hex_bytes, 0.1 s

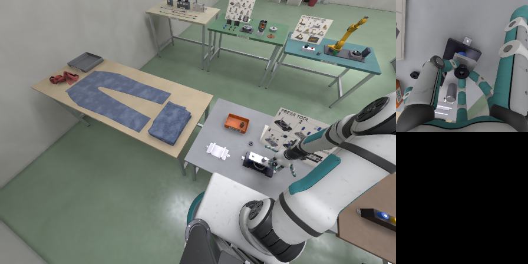R 492 827 257, 0 100 -1, -84 -1 -55, 30, tips 0 -23 147, 110 -36 132, 14 19 147, -14 19 147, -113 -36 129. Base. Camera 1791, 0 86 51, 100 0 0

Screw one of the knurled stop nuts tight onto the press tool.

800800800800800800E9380081E7E88008008007F17E17E98137EA7E480680180D800800800
